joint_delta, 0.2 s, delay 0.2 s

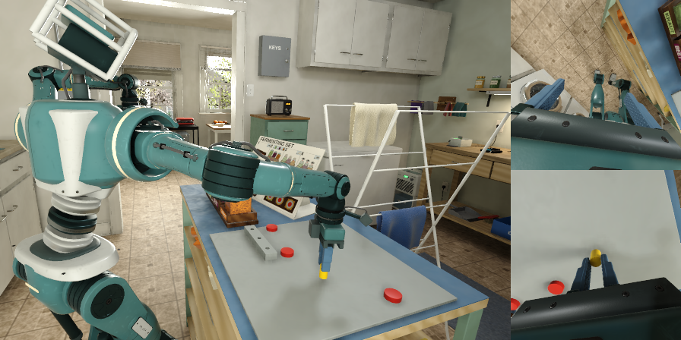R joints 87 112 -101 94 -89 76 -138, 226 -629 60, 0 1 -100, -86 -50 -1, 20. L joints 143 53 -121 120 -57 88 -122, 352 221 288, 0 0 -100, 0 -100 0, 110. Torso joints 425. Base. Camera -436 -784 469, 85 46 -25, 49 -87 3

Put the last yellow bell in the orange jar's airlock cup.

R537492595597495630578481 B500500500
